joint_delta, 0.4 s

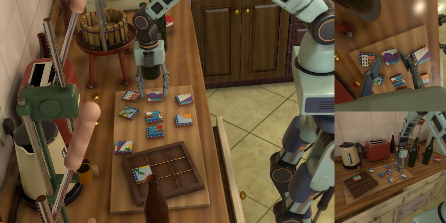R joints -11 45 -20 93 19 46 70, 569 -30 49, 0 0 -100, -100 -6 0, 67. Torso joints 422. Base. Camera 324 1401 1100, 11 -78 -62, -99 -8 -7

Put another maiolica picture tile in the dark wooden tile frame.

R501509503501503490499477 B500500500
